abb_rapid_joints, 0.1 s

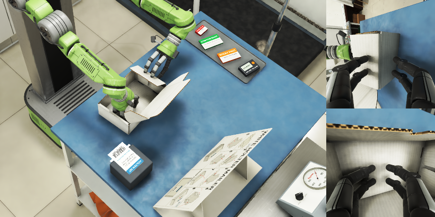R joints -1 10 51 21 49 -101 -66, 561 -108 22, -3 30 -95, -10 95 30, 23, tips 18 -19 146, 18 20 146, -18 20 146, -18 -19 146. L joints 8 7 28 53 91 -111 -57, 542 57 81, 8 -82 -57, -5 56 -82, 55, tips 18 36 147, 18 -36 146, -18 -38 146, -18 36 146. Torso joints 807. Base. Camera 1257 -805 1581, -32 43 -84, 73 68 7
T_ROB_R: MoveAbsJ [-1.4,10.0,51.0,21.2,48.9,-100.9,-65.7], vmax, fine, tool0;
T_ROB_R: g_MoveTo 22.7;
T_ROB_R: Set_thumb [18.4,-18.7,145.6];
T_ROB_R: Set_index [18.4,20.0,146.5];
T_ROB_R: Set_middle [-18.4,19.7,146.5];
T_ROB_R: Set_ring [-18.4,-19.4,146.3];
T_ROB_L: MoveAbsJ [8.1,6.6,28.4,53.0,91.4,-111.1,-57.0], vmax, fine, tool0;
T_ROB_L: g_MoveTo 55.3;
T_ROB_L: Set_thumb [18.2,35.7,146.6];
T_ROB_L: Set_index [18.4,-35.7,146.4];
T_ROB_L: Set_middle [-18.4,-38.1,146.5];
T_ROB_L: Set_ring [-18.4,35.8,146.5];
Set_torso [807.2];
Set_base [0.0,0.0,0.0];

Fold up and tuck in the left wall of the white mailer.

T_ROB_R: MoveAbsJ [-1.1,11.2,47.9,20.6,48.6,-98.8,-67.6], vmax, fine, tool0;
T_ROB_R: g_MoveTo 39.2;
T_ROB_R: Set_thumb [18.2,-34.7,150.4];
T_ROB_R: Set_index [18.4,19.6,146.4];
T_ROB_R: Set_middle [-18.4,19.1,145.6];
T_ROB_R: Set_ring [-18.4,-44.2,151.0];
T_ROB_L: MoveAbsJ [3.0,5.2,31.2,56.2,84.3,-109.2,-51.6], vmax, fine, tool0;
T_ROB_L: g_MoveTo 56.1;
T_ROB_L: Set_thumb [18.2,35.5,146.8];
T_ROB_L: Set_index [18.4,-35.6,146.5];
T_ROB_L: Set_middle [-18.4,-36.7,146.5];
T_ROB_L: Set_ring [-18.4,36.3,146.5];
Set_torso [806.0];
